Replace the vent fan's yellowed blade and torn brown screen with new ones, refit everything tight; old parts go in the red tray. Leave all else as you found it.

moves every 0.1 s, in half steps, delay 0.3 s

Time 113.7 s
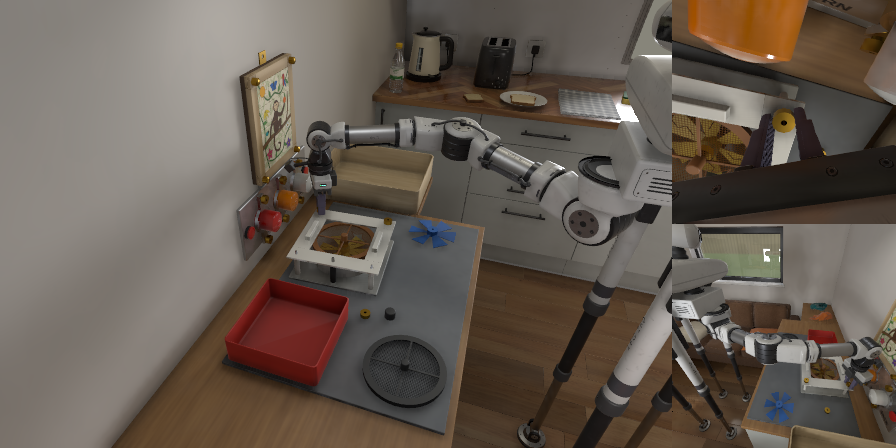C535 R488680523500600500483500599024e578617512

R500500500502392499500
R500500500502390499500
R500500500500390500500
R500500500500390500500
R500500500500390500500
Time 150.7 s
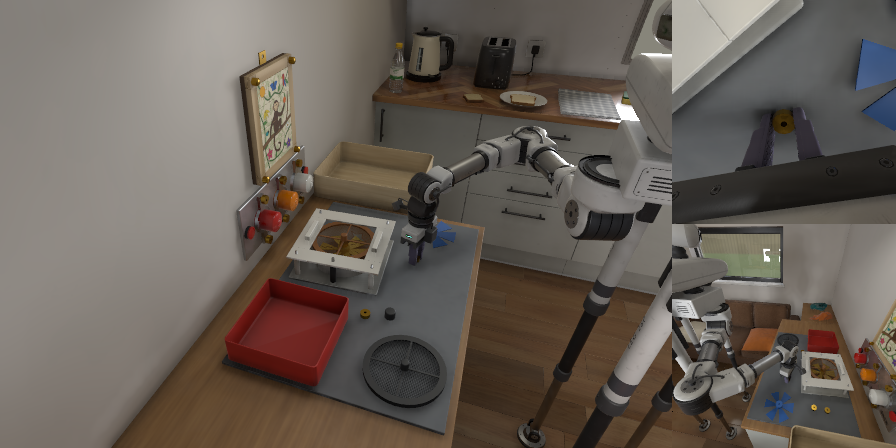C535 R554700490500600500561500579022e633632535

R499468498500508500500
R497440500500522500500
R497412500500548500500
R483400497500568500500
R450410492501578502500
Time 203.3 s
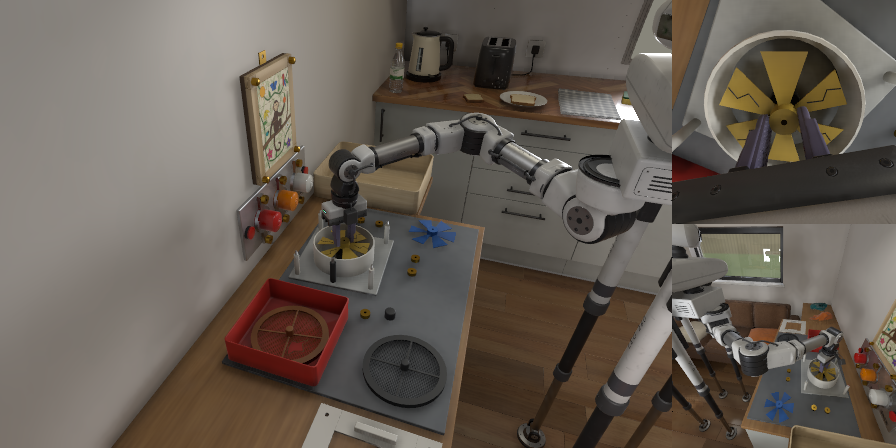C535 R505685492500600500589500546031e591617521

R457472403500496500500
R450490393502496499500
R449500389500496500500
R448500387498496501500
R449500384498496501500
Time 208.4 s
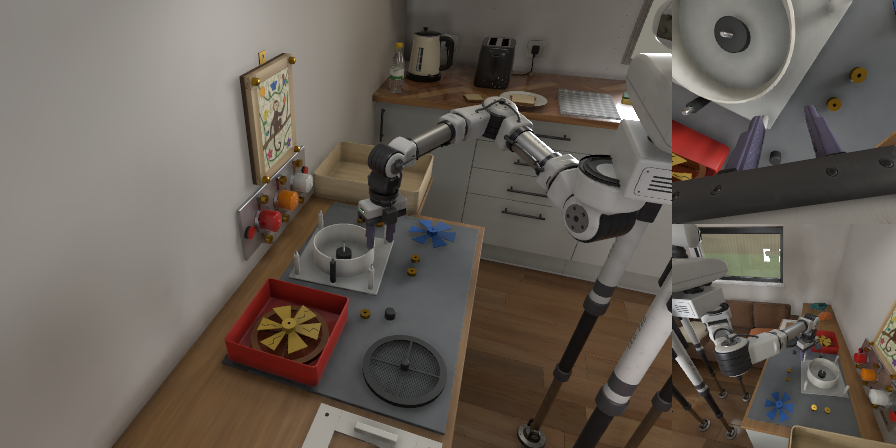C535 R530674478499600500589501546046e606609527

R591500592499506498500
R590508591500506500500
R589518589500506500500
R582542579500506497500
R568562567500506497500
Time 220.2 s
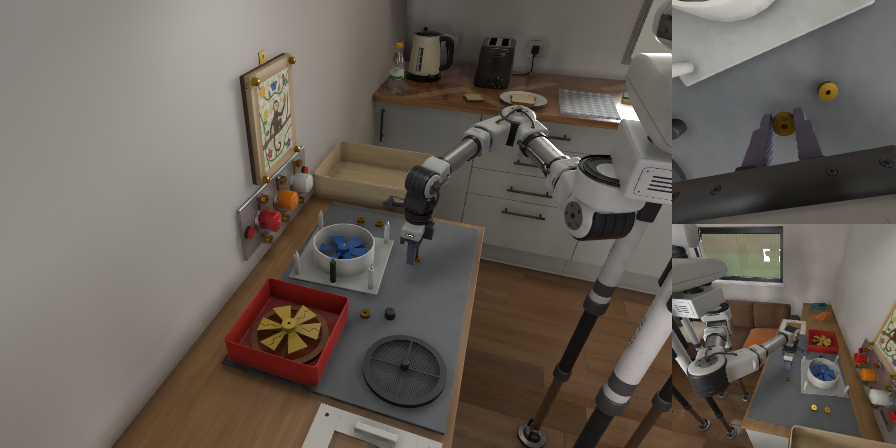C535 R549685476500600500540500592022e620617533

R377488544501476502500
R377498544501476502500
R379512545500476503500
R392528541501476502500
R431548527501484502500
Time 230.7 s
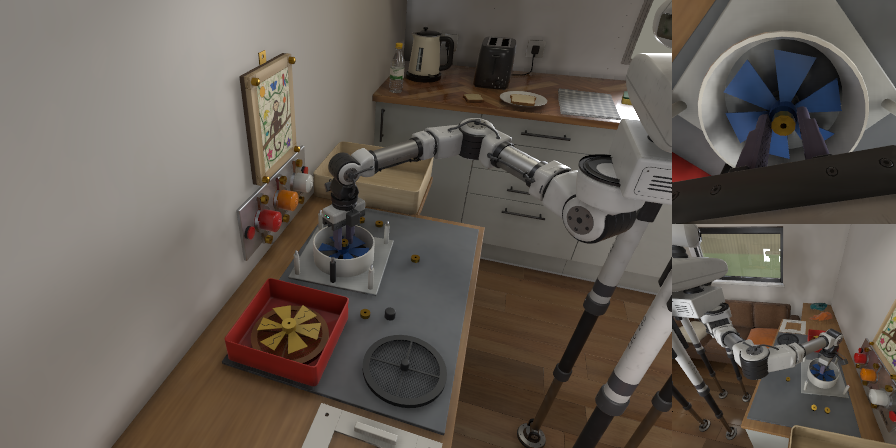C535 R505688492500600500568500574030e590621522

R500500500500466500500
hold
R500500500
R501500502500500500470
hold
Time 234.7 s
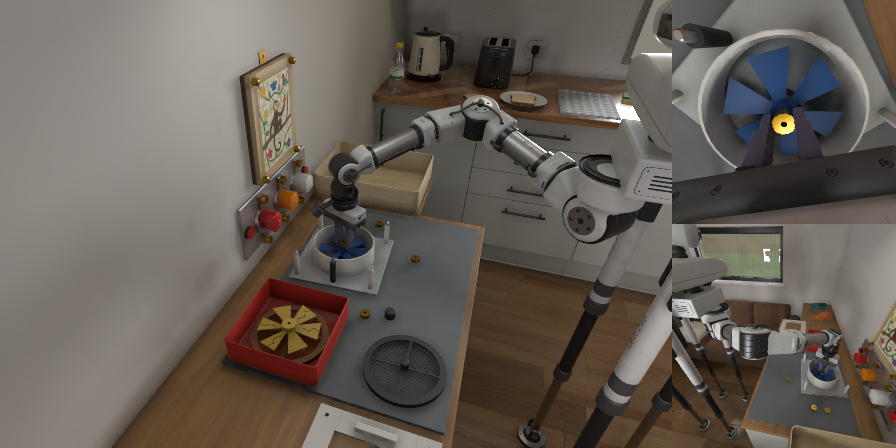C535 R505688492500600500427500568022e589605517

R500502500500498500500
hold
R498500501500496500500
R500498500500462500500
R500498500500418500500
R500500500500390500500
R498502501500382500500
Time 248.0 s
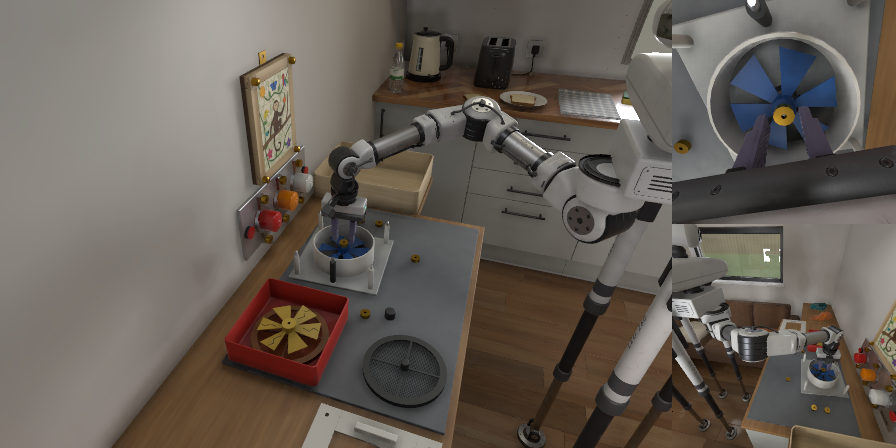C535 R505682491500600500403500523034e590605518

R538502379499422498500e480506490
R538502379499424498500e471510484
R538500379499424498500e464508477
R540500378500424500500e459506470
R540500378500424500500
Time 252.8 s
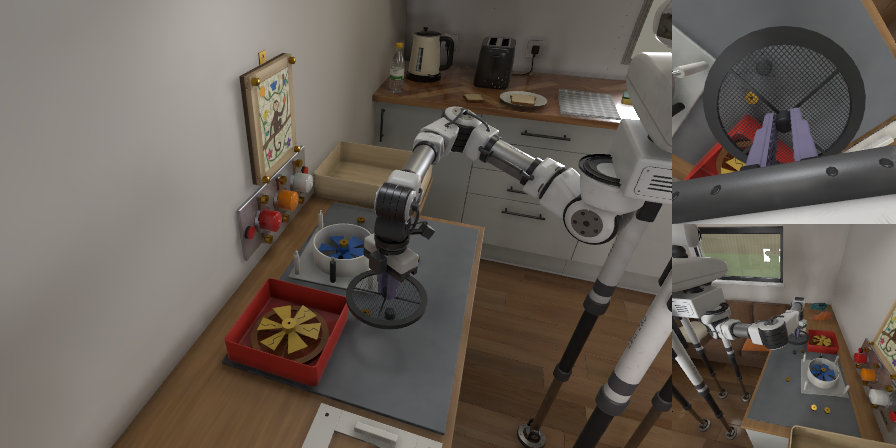C535 R526670429500600500563500422016e574608506

R463500616
R463500616
R463500616
R463500616
R463506613
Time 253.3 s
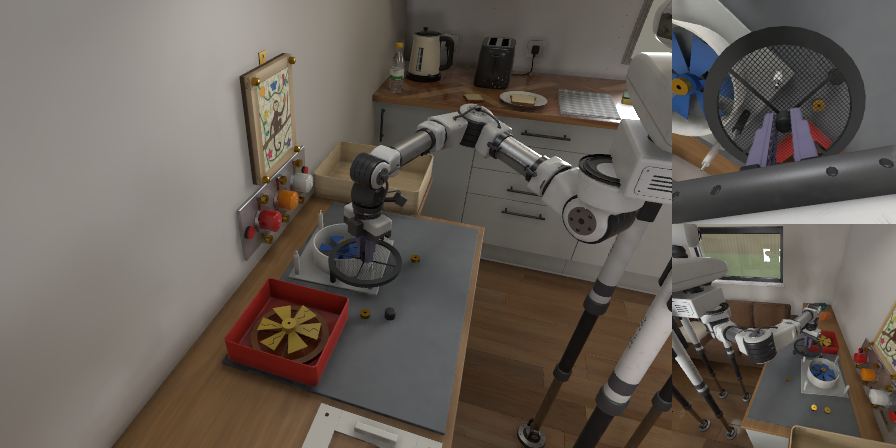C535 R516670459500600500563500423016e586610517

R466514603
R477534568
R488546528
R498536504
hold
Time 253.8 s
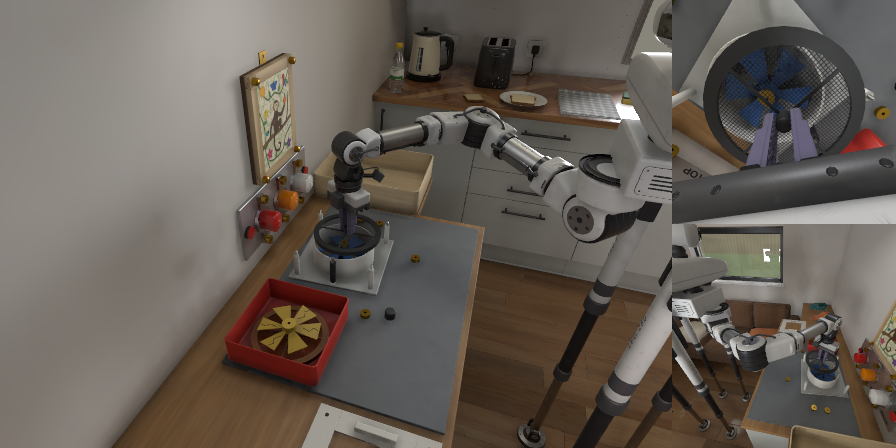C535 R506672488500600500563500423016e591613521

hold
hold
hold
R497504500
R497508500
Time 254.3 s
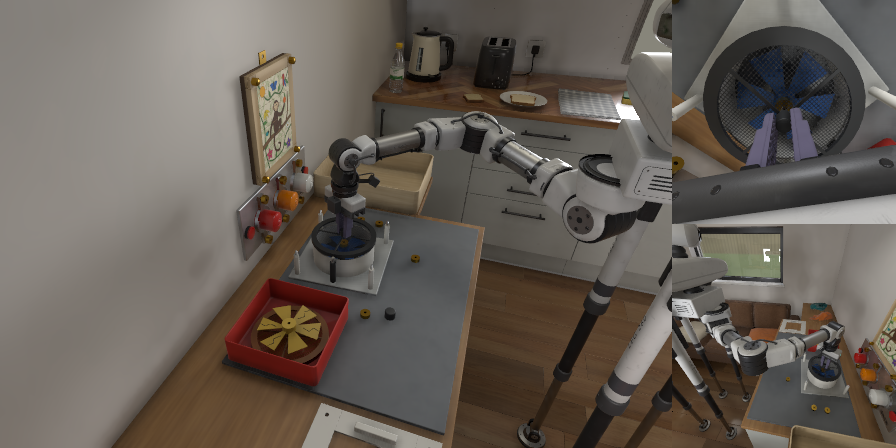C535 R505678492500600500563500422016e591617521

R500512500
R500512500
R500510500
R500508500
R500506500
R500506500
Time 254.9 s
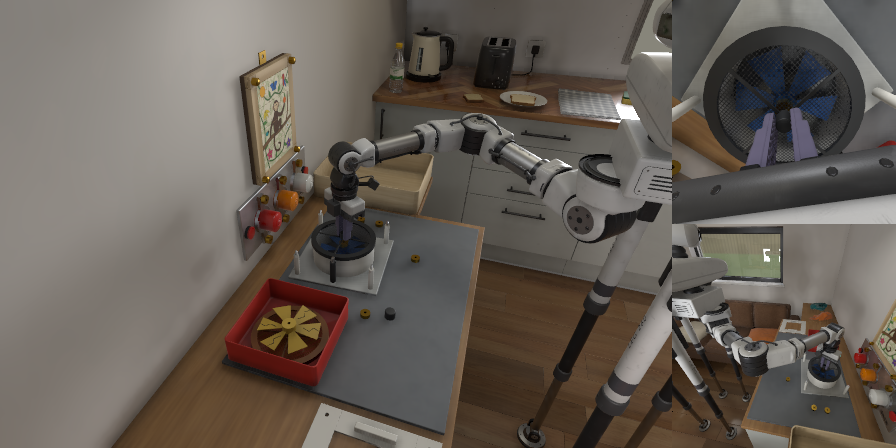C535 R505681492500600500563500422016e590618521

R500504500
R500504500
hold
hold
R500500500500500500516
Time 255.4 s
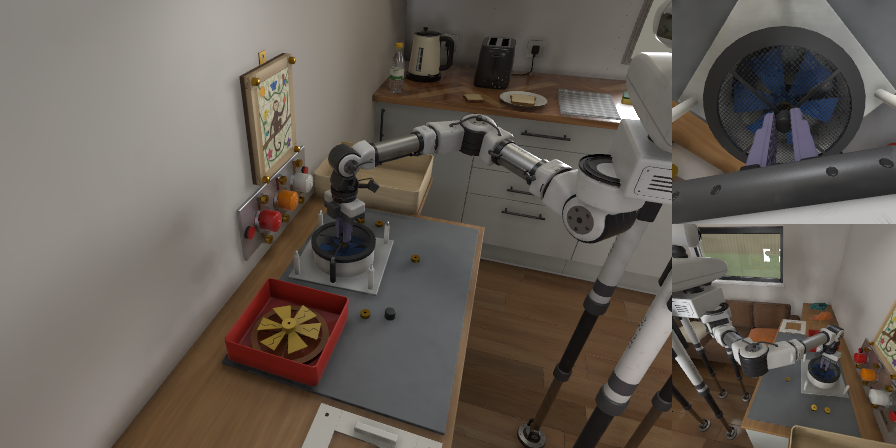C535 R505682492500600500563500422016e590618521

hold
hold
hold
hold
hold
R499486498500498500500
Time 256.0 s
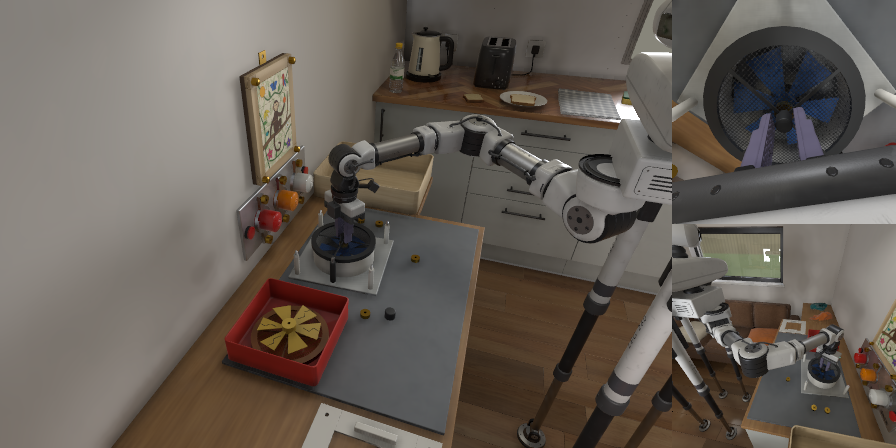C535 R505682492500600500563500422030e591619522

R499458496500492500500
R504448468500480500500
R509462424502464499500
R511484386502452499500
R512496373499448498500
R512500373499448498500
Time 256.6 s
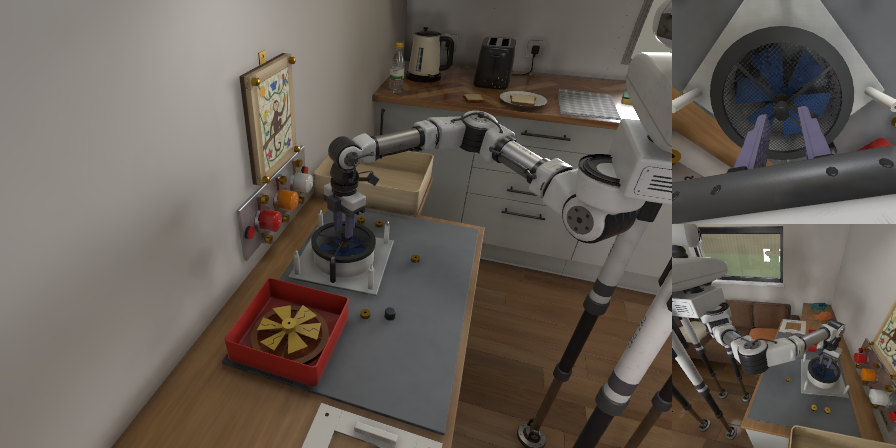C535 R505676490500600500568500427032e590615521

R513500375500448500500
R512500373500448500500
R512500373500450500500
R514500372500450500500
R514500372500448500500
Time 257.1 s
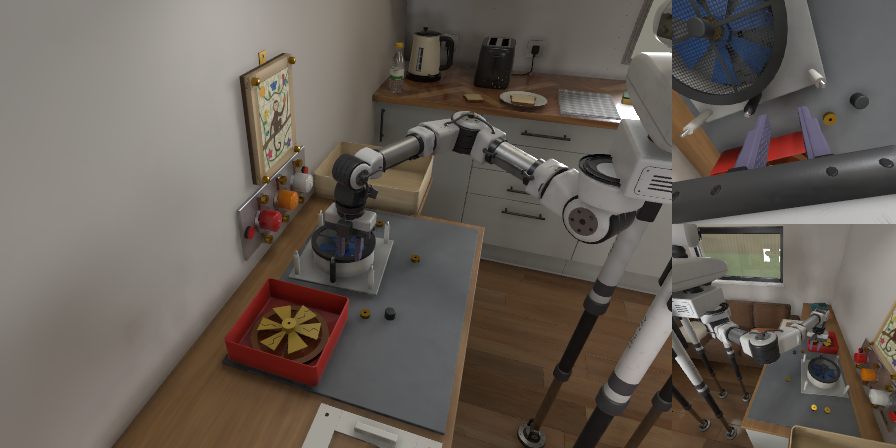C535 R508674458500600500593500464032e580614513

R512500373499448498500
R512500373499448498500e444514429
R512500373500448500500
R512500373500450500500
R512500373498450501500
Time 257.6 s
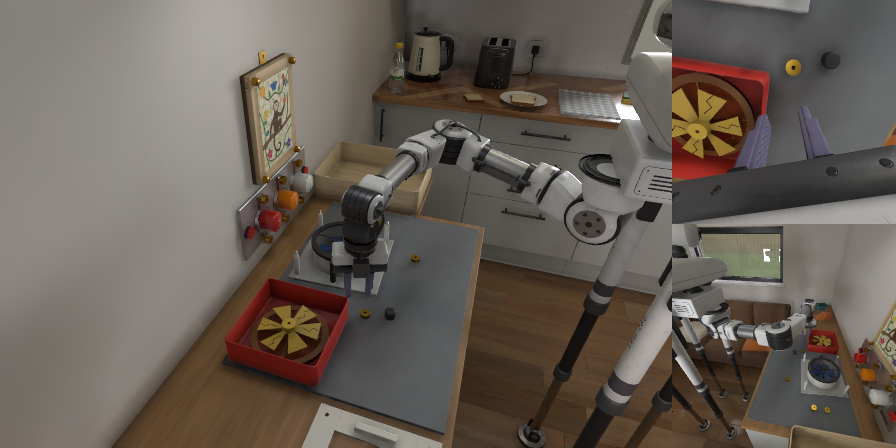C535 R512673425500600501599500510032e566614498

R512502373497448500500
R513510375500448500500
R512520376500448500500
R510542387498448501500
R508568405498450501500
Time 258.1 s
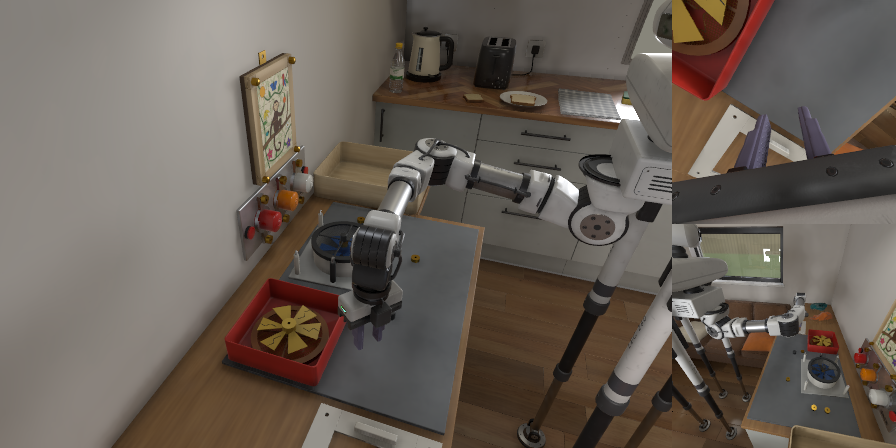C535 R516674392500600500584500554032e553616475

R507582434500450500500
R502578464500448500500
R499554488498460501500
R500526497498480501500
hold
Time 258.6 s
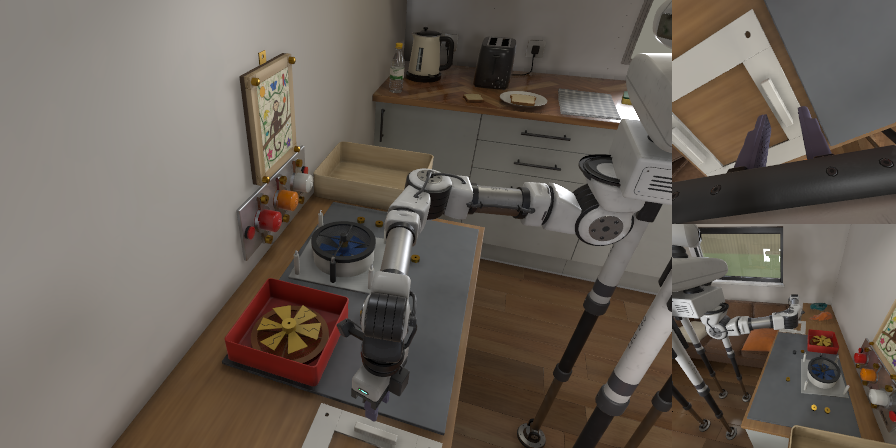C535 R519687365500600501551499586032e547623451

hold
hold
R500514500
R500528500
R500536500
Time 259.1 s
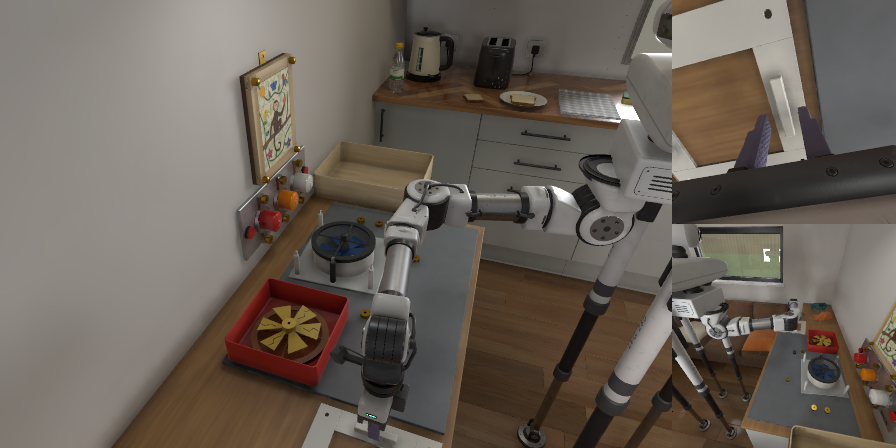C535 R519694364500600500534500594032e547627450

R498532501
R500520500
R500508500
hold
hold
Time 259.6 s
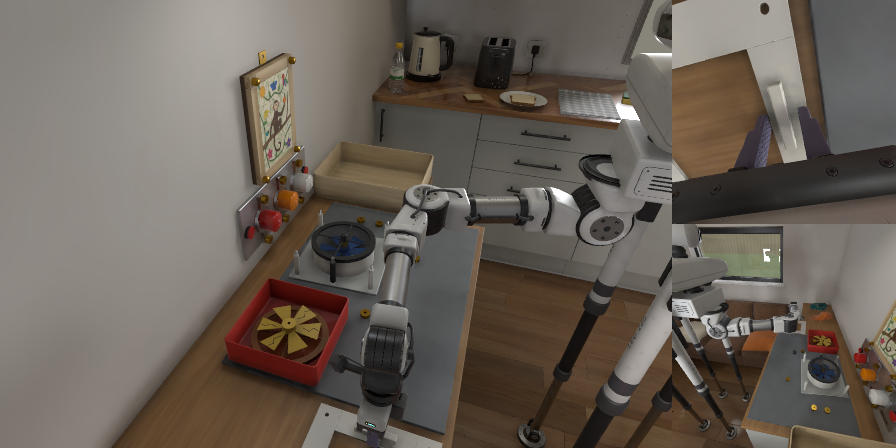C535 R519701364500600500534500594032e547630450

R500500500499500498468
hold
R500500500500500500500
hold
hold
hold
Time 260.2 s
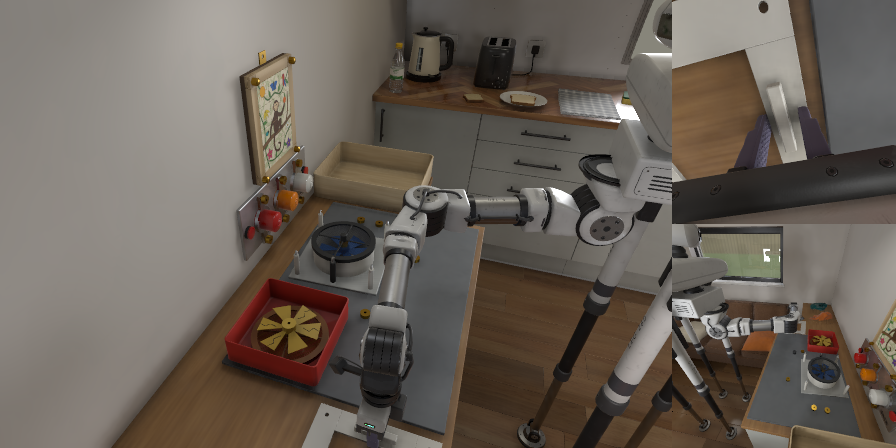C535 R519701364500600500534500594032e547631450

hold
hold
R500492500
R500478500
R500452500500506500500
R500424500498516501500
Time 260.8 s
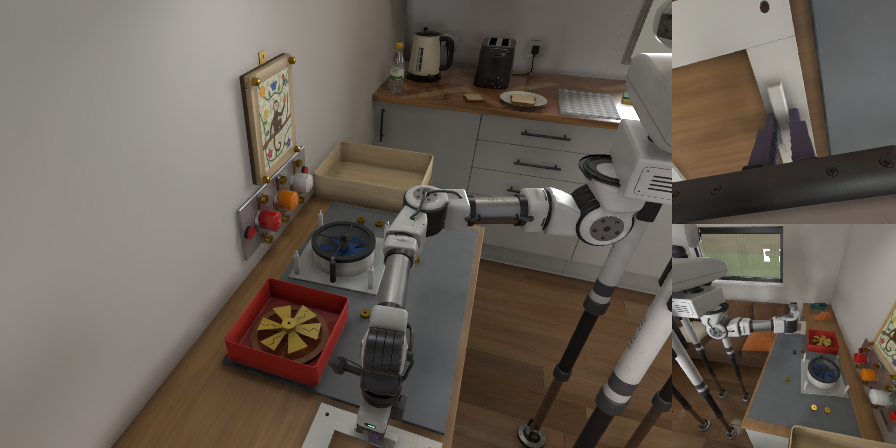C535 R519701364500600500534500594013e547631450

R501402504498526501500
R503392510498530501500
R503406532498532501500
R505430565500532500500
R506460594499532498500
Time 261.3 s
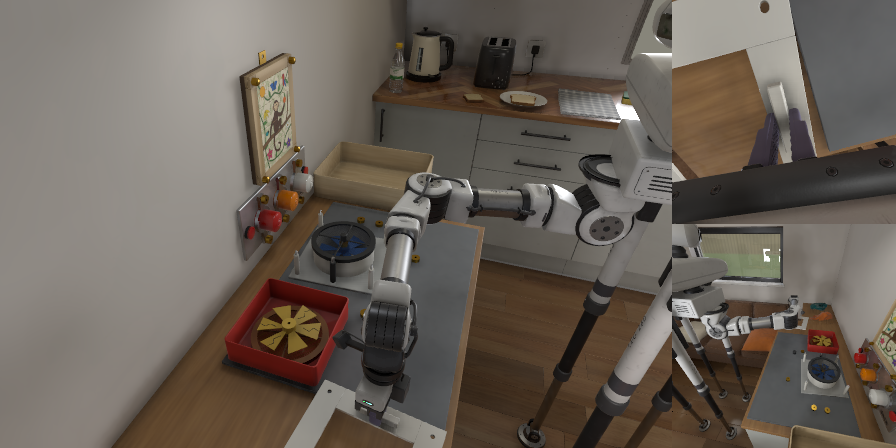C535 R519684365500600500547500588013e547623450

R507480606499532498500
R509494609500532500500e529500602
R509498609500532500500
R509500612500532500500
R509502612500534500500
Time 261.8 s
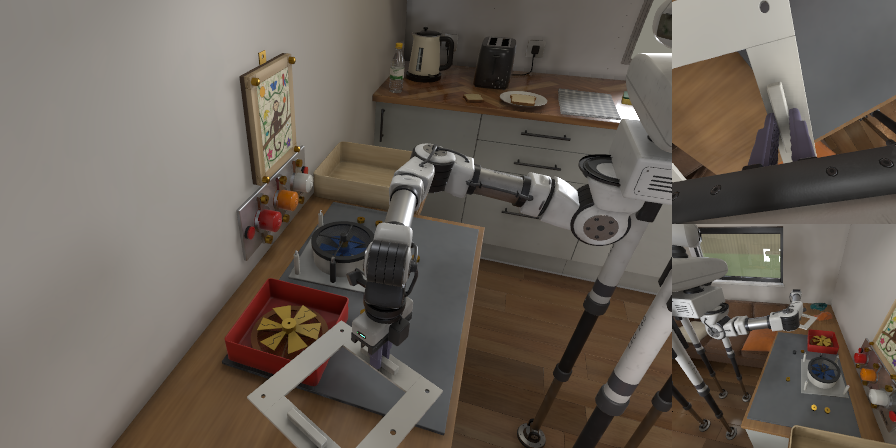C535 R521671385501600500570500571013e551614467

R508500610500534500500
R508500610500532500500
R508498610500532500500
R508498610501532502500
R508498610501532502500
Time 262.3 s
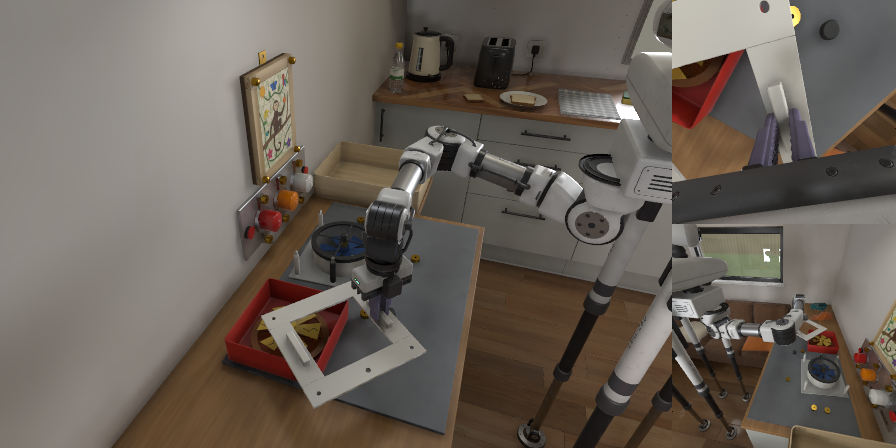C535 R522671414501600500588500547013e562614492

R509500609500532500500
R509500609500532500500
R508500610500532500500
R508498610501532502500
R508498610501532502500
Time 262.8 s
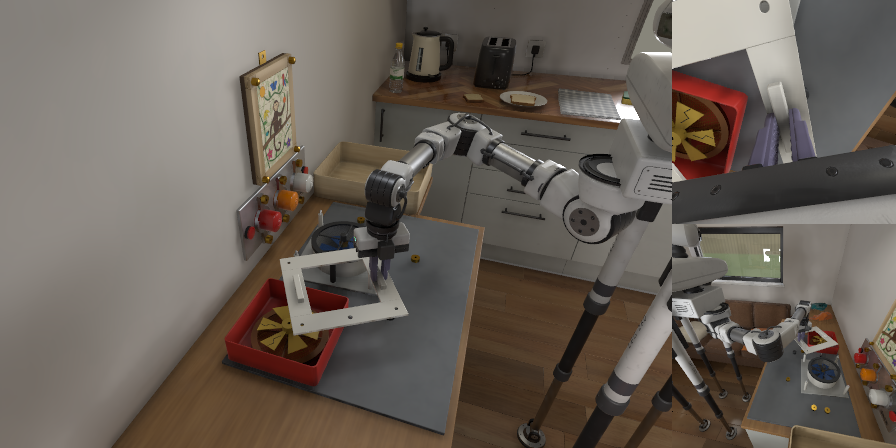C535 R524671442501600500598499519013e579614512

R508498610501532502500
R508500610500532500500
R507506596501532502500
R505516575501530502500
R502516548501522502500
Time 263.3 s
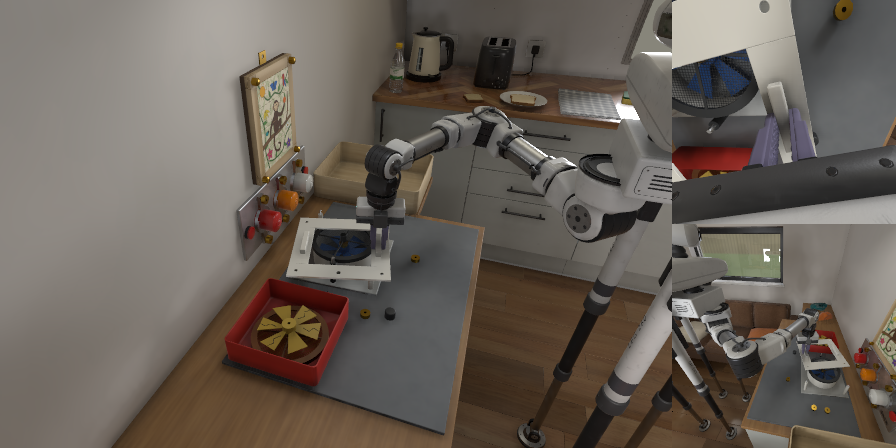C535 R526671471501600500600499490013e597614524

R501510522
hold
hold
hold
R499500498500500503500
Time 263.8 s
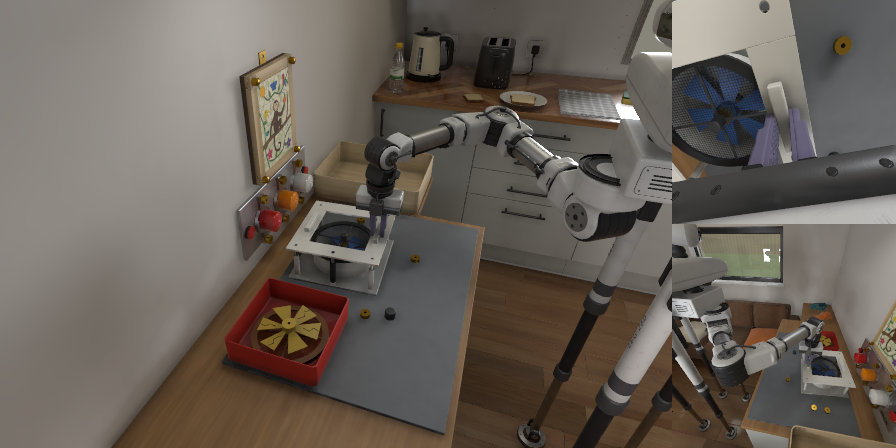C535 R527674485501600500596499472013e606615529

R500504497
R500508497
R499512498
R499512498501500502500
R500510500
R500508500
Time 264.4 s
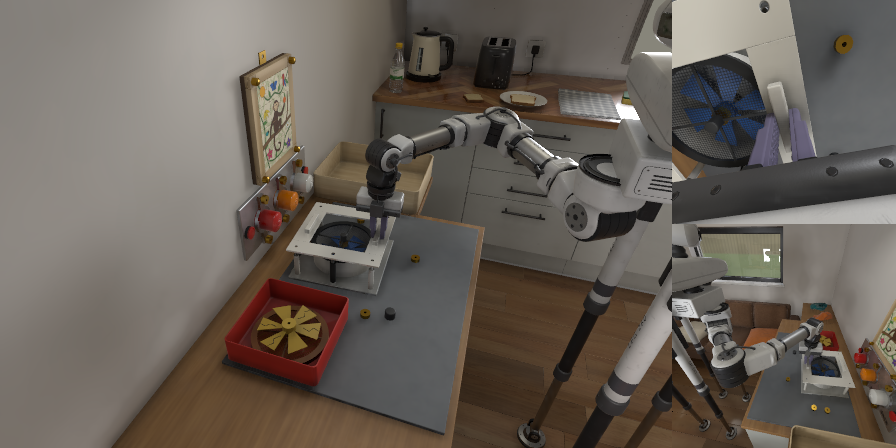C535 R527676485500600499596500472013e606616529

R500508500
R500508500
R500508500
R500508500
R500510500
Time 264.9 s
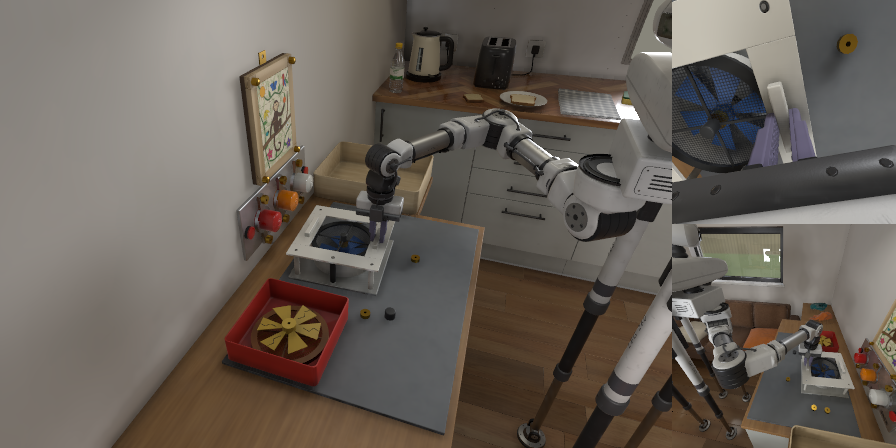C535 R527678485500600500596500472013e606617529

R498510501
R498506501
R500504500
hold
hold
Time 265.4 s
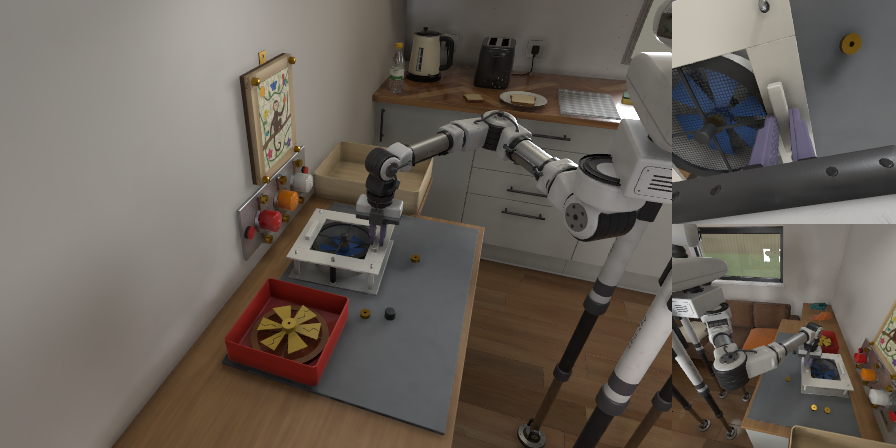C535 R527681485500600500596500472013e606619529

R500500500
hold
hold
hold
hold
hold
R500500500500500500527
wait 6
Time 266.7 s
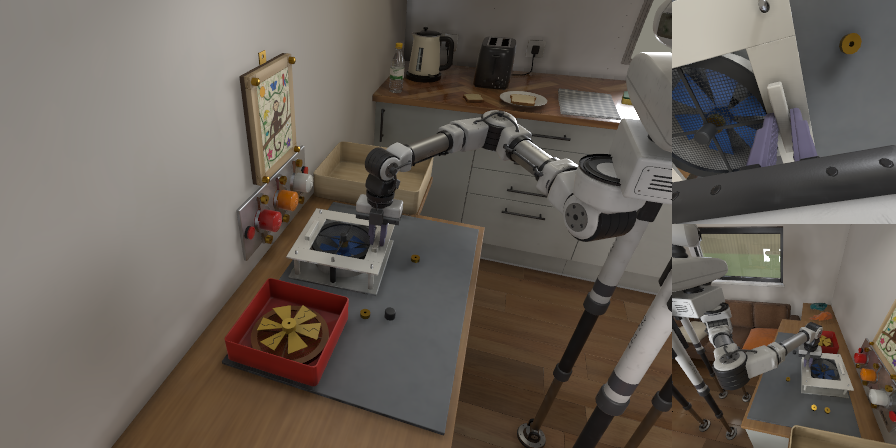C535 R527681485500600500596500472023e606619529

hold
R501488502500498500500
R503466500500492500500
R528458505502468499500
R569470510502432499500
R599492518502408499500
R607514519499400498500
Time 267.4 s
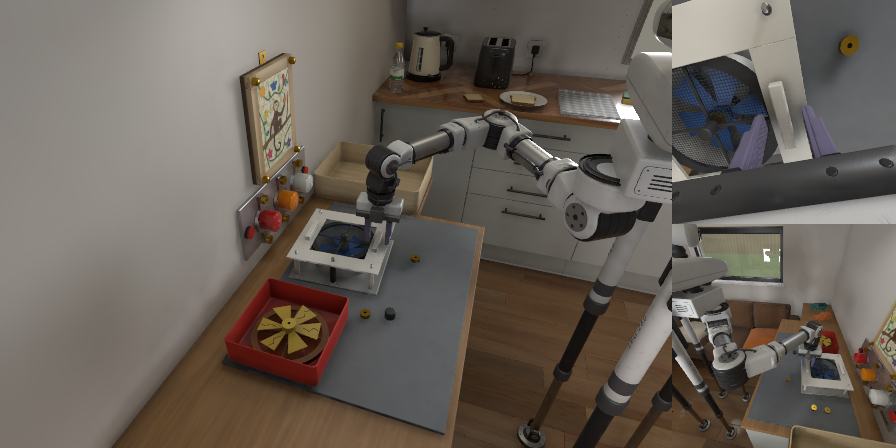C535 R527678485500600500597500474040e607617529

R595542515499398498500
R573570512500396497500
R545580507500416497500
R520572503499452498500
R506548501499482498500
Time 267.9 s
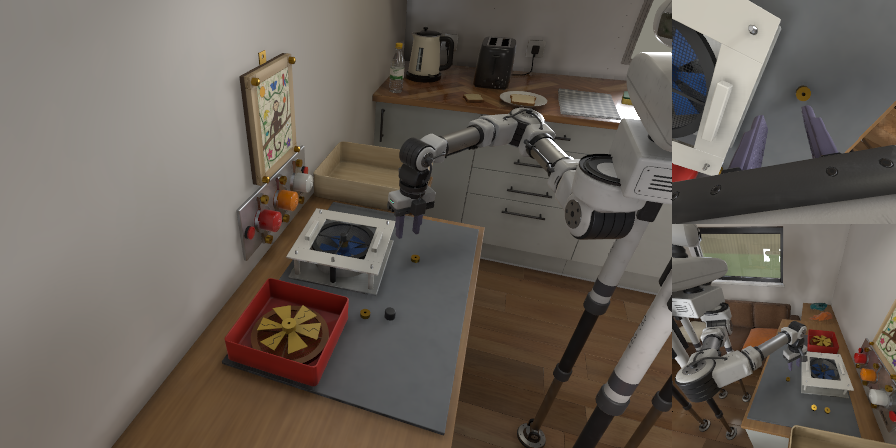C535 R549677489499600500588501548040e628620534

R500522500
hold
hold
hold
R498514501
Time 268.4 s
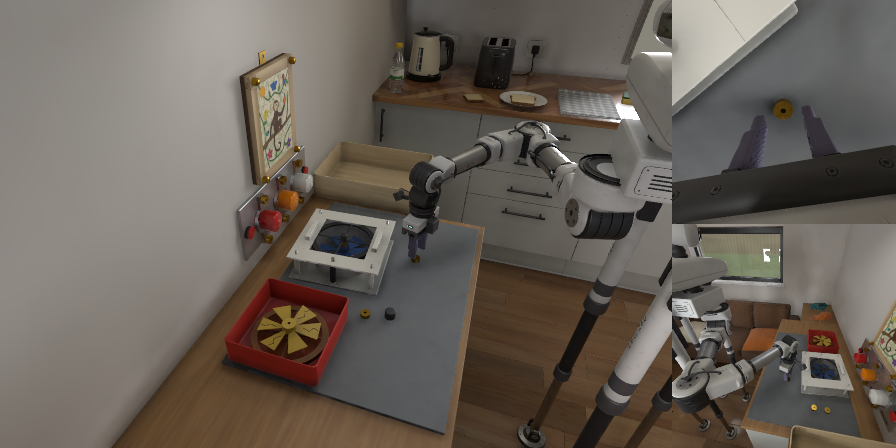C535 R555692490500600500562500579040e633628535

R498530501
R498536501
R498532501
R498520501
hold
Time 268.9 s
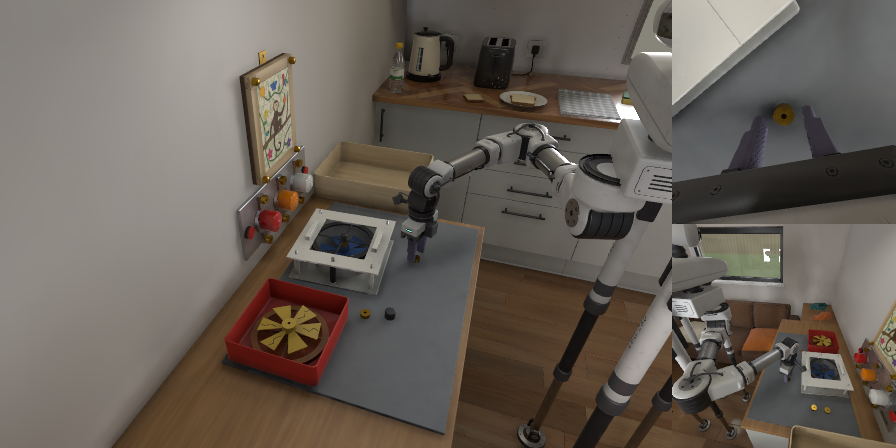C535 R554696490500600500562500579040e633629535

hold
hold
R500500500501500502460
hold
R502500499500500500500
hold
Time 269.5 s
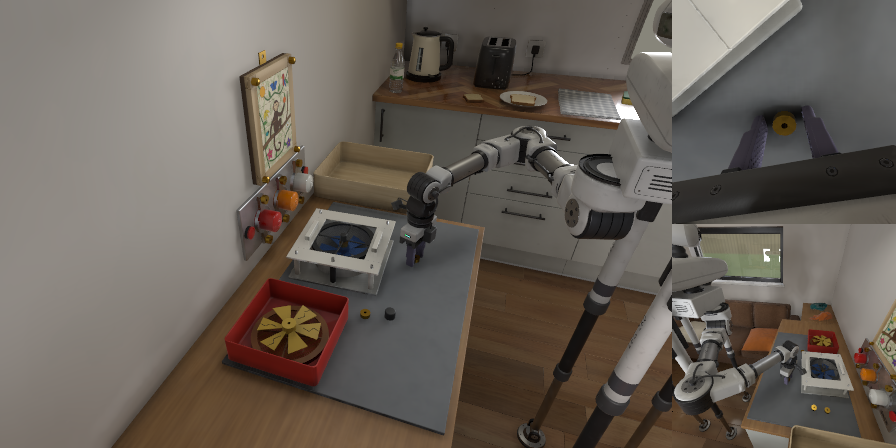C535 R554700490500600500562500579040e632632535

R500500500
hold
hold
hold
R500492500
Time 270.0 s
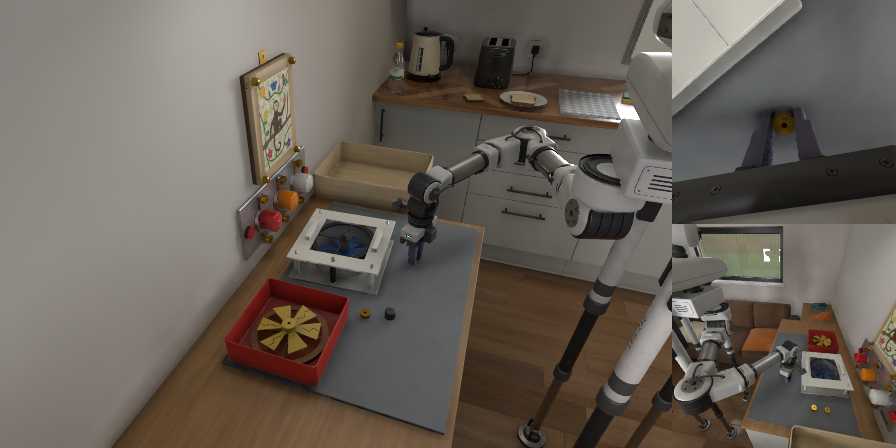C535 R554700490500600500562500579022e633631535

R500478500
R500454500500492500500e503484500
R500426500500478500500
R488406511500468500500
R471400531500462500500
R447416553499458498500
R428448571499456498500
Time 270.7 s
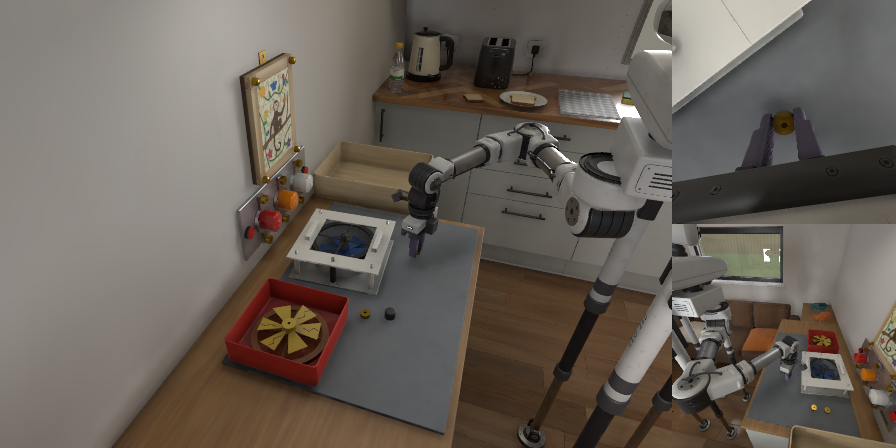C535 R554690490499600500556500583022e633628535

R425478574502458499500
R437498560501458502500
R459506539501466502500
R482506520
hold
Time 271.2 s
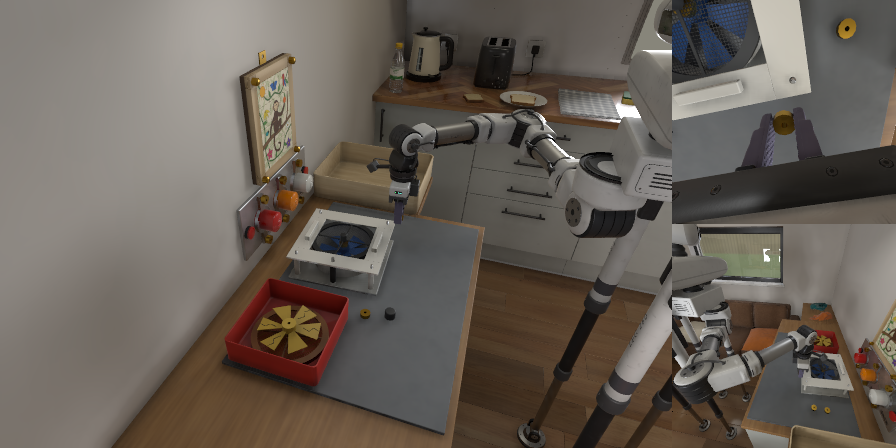C535 R540673504500600499523501597022e626620534

hold
hold
R502504499
R502508499
R502510499
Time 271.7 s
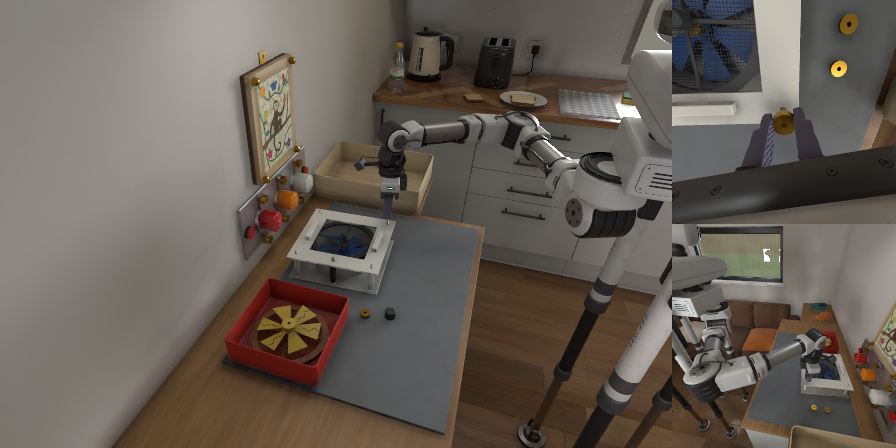C535 R535674509500600500508500600022e622621534

R500512500
R500512500
R500512500
R500510500
R500512500
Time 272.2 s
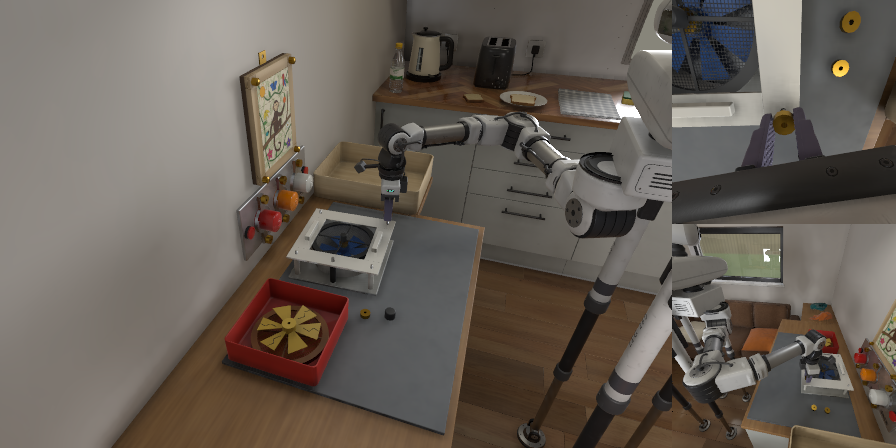C535 R535676509500600500508500600022e623621534

R499512498
R499510498
R500508500
R500506500
R500504500
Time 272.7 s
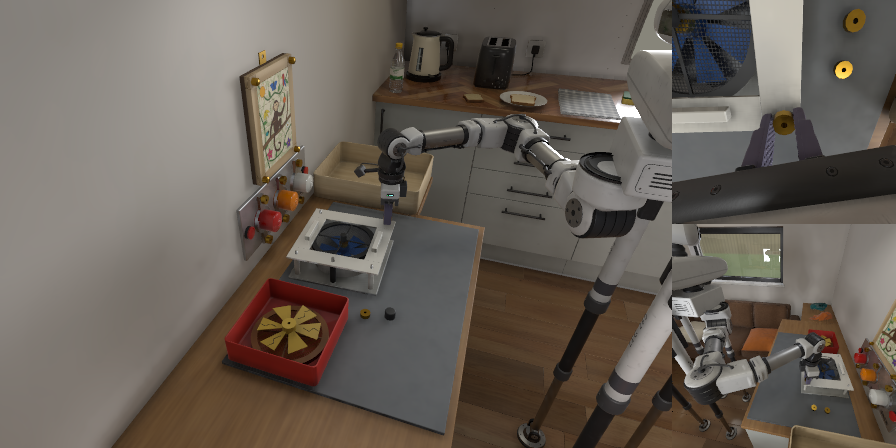C535 R535679509500600500508500600022e623623534

hold
hold
R500504500500546500500e500506500
R500504503500594500500
R501504502500616500500
R501504502501618502500
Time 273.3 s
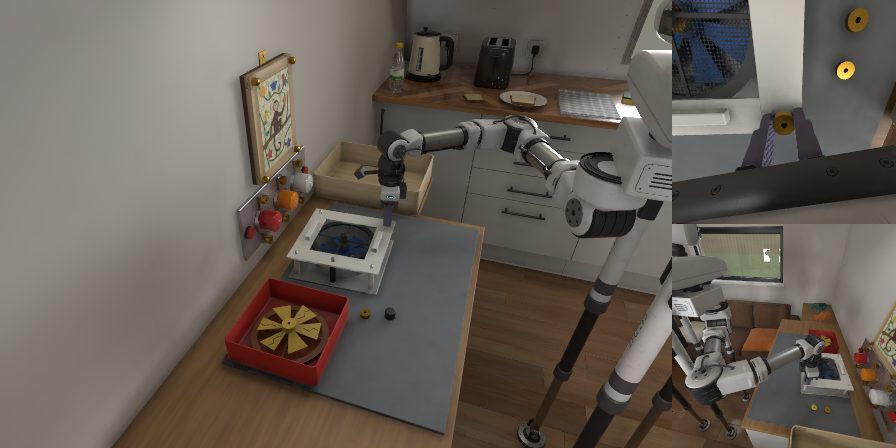C535 R535680509500600500508500600022e623624534

R501504502501620502500
R501504502501620502500
R501504502501620502500e503500500
R503504500501620502500
R503504500501620502500
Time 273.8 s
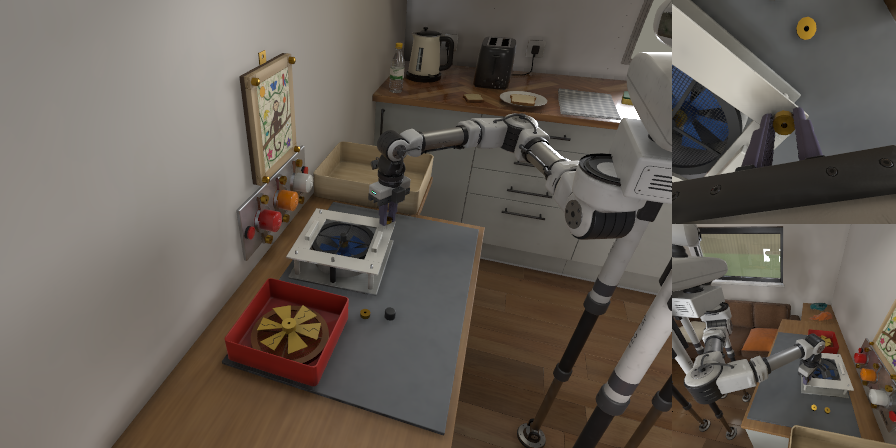C535 R535680509500600500585500552022e623622534

R503504500501618502500
R503504500501618502500
R503504500501620502500
R503504500501620502500
R502504499501620502500
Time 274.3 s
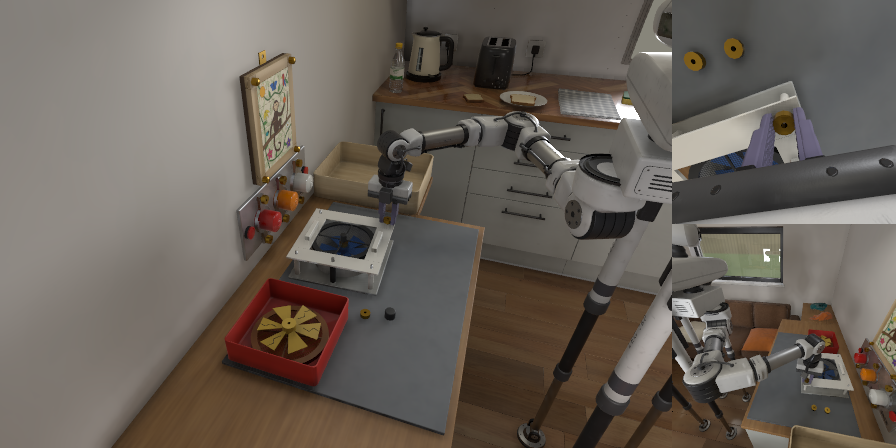C535 R536680509501600500587500451022e623621534

R502504499501620502500e503498500
R502504499501620502500
R502504499501620502500
R502504499500618500500
R502504499500618500500
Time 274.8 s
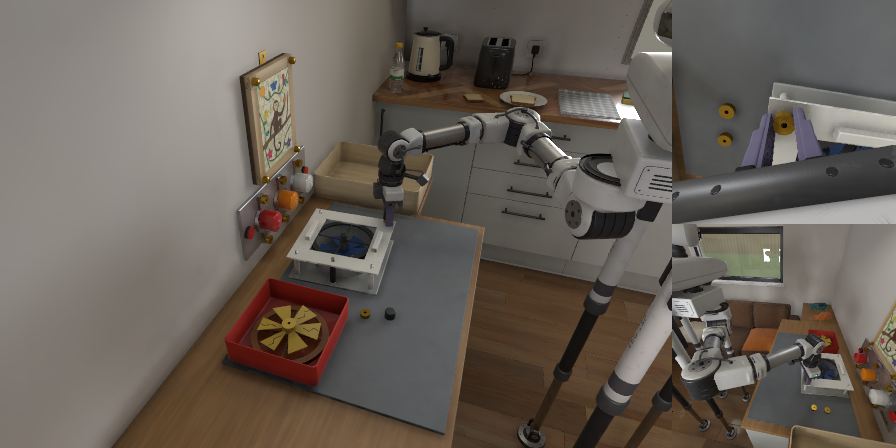C535 R536680509500600500500500400022e623618534

R500504497500620500500
R500504497500620500500
R499504498500620500500
R499504498501620502500e500488497
R500504500501620502500
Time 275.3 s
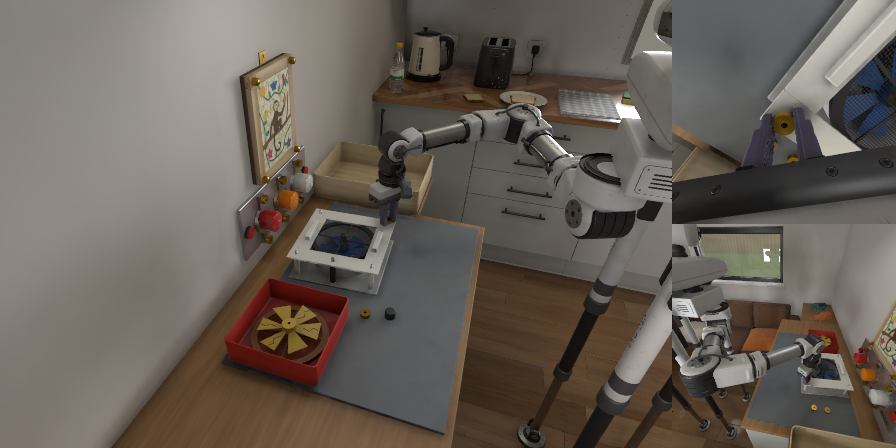C535 R536680508500600500413500451022e623615533

R500504500501618502500
R500504500500610500500
R500504500500572500500
R500504500500530500500
hold
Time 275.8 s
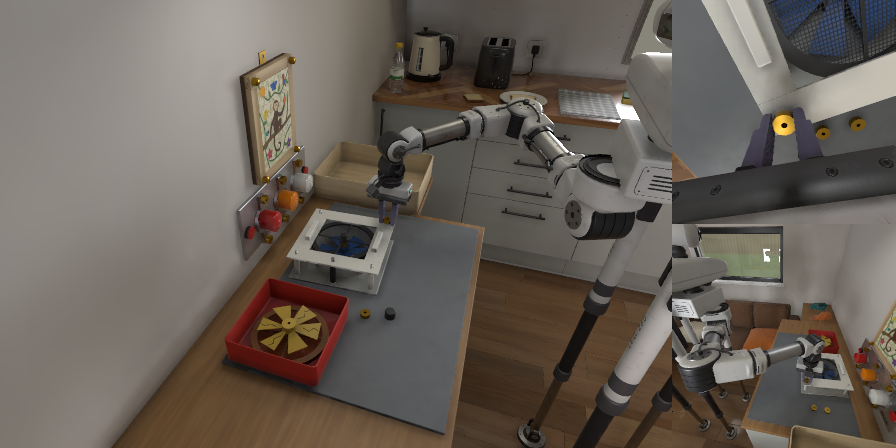C535 R535680509500600500414500552022e622611532

hold
R500500500
hold
hold
hold
R500500500500500500510
R500500500500500500508
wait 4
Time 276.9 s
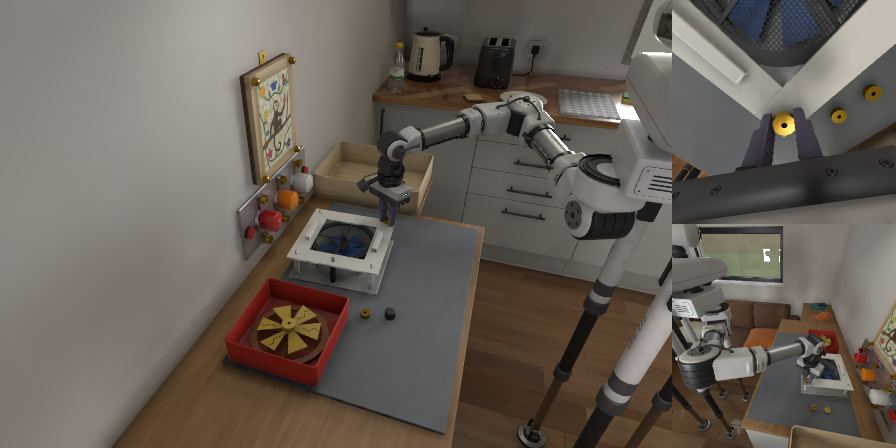C535 R535680509500600500435500576022e622609532

R500500500500498500500
R500502500500462500500
R500504500500418500500
R500504500500390500500
R502502499500384500500
